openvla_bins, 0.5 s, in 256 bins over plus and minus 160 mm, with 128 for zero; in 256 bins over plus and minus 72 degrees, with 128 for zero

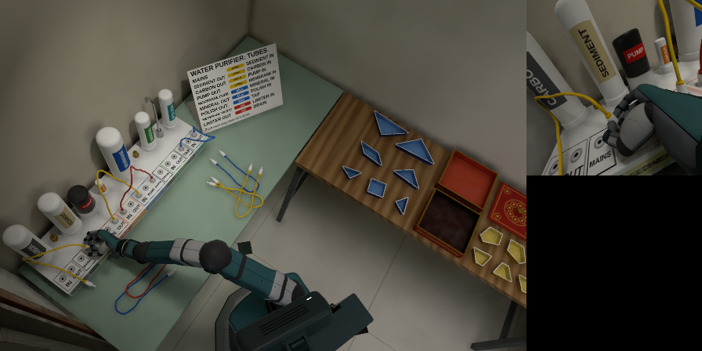R -654 267 1487, -89 45 8, -39 -84 37, 0, tips 19 35 106, 19 58 108, 6 32 84. Base. Camera 1580, 11 -45 -89

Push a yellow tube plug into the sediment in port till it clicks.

131 128 130 133 138 121 0 128 128 128 128 128 128 128 128 128 128 128 128
